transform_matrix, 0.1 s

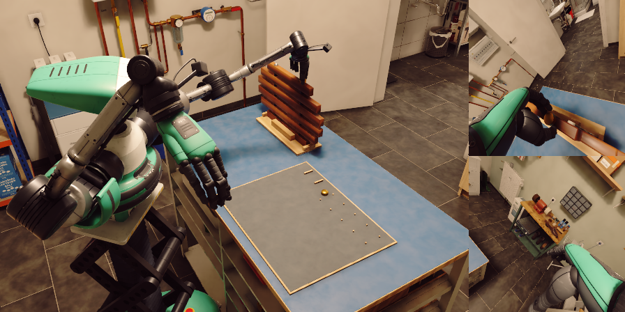R 431 -321 594, 0 0 -100, 88 -48 0, 96, tips 15 -12 123, 21 106 124, 4 106 125, -13 107 122, -28 104 102. L 446 703 317, 1 2 -100, 12 -99 -1, 31, tips 15 -24 125, 24 -69 126, 6 -70 125, -10 -41 65, -22 -39 59. Base. Camera 692 -888 1096, -27 77 -58, 95 30 -5
right matrix: 0.480 0.877 -0.002 0.431 0.877 -0.480 0.003 -0.321 0.001 -0.003 -1.000 0.594; gripper: 0.096; thumb: 0.015 -0.012 0.123; index: 0.021 0.106 0.124; middle: 0.004 0.106 0.125; ring: -0.013 0.107 0.122; little: -0.028 0.104 0.102
left matrix: 0.992 0.123 0.011 0.446 0.123 -0.992 0.016 0.703 0.013 -0.015 -1.000 0.317; gripper: 0.031; thumb: 0.015 -0.024 0.125; index: 0.024 -0.069 0.126; middle: 0.006 -0.070 0.125; ring: -0.010 -0.041 0.065; little: -0.022 -0.039 0.059
base: 0.000 0.000 0.000

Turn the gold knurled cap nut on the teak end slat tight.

right matrix: 0.480 0.877 -0.002 0.431 0.877 -0.480 0.003 -0.321 0.002 -0.003 -1.000 0.594
left matrix: 0.993 0.122 0.011 0.446 0.121 -0.992 0.016 0.703 0.013 -0.015 -1.000 0.317; gripper: 0.023; thumb: 0.015 -0.030 0.125; index: 0.024 -0.063 0.126; middle: 0.006 -0.064 0.125; ring: -0.010 -0.040 0.066; little: -0.022 -0.040 0.059
